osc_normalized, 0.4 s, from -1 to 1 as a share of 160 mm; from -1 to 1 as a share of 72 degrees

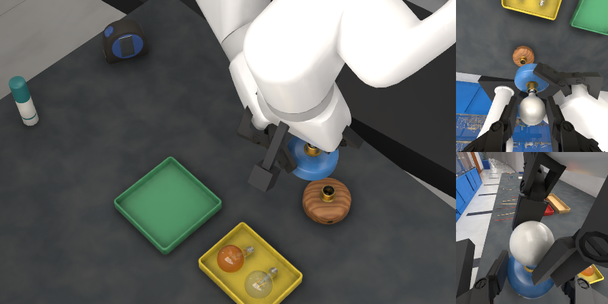R 380 152 144, 36 85 -38, 92 -38 0, 69. L 393 159 203, -37 -2 -93, 3 -100 1, 45. Camera 895 402 969, -45 -33 -83, -59 81 -1

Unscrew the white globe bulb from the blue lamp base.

[0.000, -0.002, 0.001, 0.000, 0.000, 0.000, -0.30, -0.001, -0.004, -0.001, 0.003, 0.000, 0.029, 0.23]
